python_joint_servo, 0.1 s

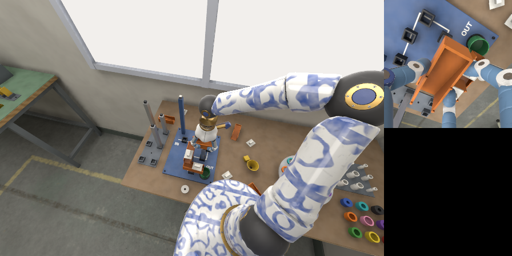R joints 28 37 76 128 -48 53 -102, 350 193 197, 0 0 -100, -100 1 0, 42, tips 0 -32 147, 23 15 145, -23 15 145. Torso joints 581. Base. Camera 10 168 814, 55 13 -82, 24 -97 0
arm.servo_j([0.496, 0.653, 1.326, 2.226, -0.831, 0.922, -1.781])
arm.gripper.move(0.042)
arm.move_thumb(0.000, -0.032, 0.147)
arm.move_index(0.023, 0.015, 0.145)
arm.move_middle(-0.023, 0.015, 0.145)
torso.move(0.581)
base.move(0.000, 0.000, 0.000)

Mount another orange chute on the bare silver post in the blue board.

arm.servo_j([0.492, 0.650, 1.320, 2.230, -0.841, 0.912, -1.773])
arm.gripper.move(0.027)
arm.move_thumb(0.000, -0.024, 0.144)
arm.move_index(0.018, 0.009, 0.143)
arm.move_middle(-0.019, 0.010, 0.143)
